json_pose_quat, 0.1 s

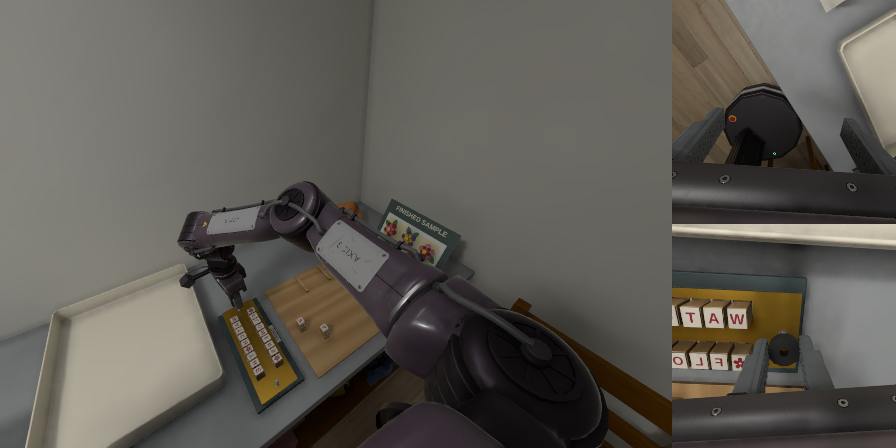R 643 -227 64, 0 0 -100, 100 -7 0, 28. L 444 268 292, 0 0 -100, 67 -75 0, 110. Base. Camera 115 -65 668, 54 -61 -58, -75 -66 0
{"right": {"position": [0.643, -0.227, 0.064], "rotation": [0.002, 0.731, 0.683, 0.001], "gripper": 0.028}, "left": {"position": [0.444, 0.268, 0.292], "rotation": [0.000, -0.934, -0.356, 0.001], "gripper": 0.110}, "base": [0.000, 0.000, 0.000]}

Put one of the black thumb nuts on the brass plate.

{"right": {"position": [0.642, -0.227, 0.059], "gripper": 0.000}, "left": {"position": [0.444, 0.268, 0.291], "rotation": [0.001, -0.934, -0.356, 0.001]}}
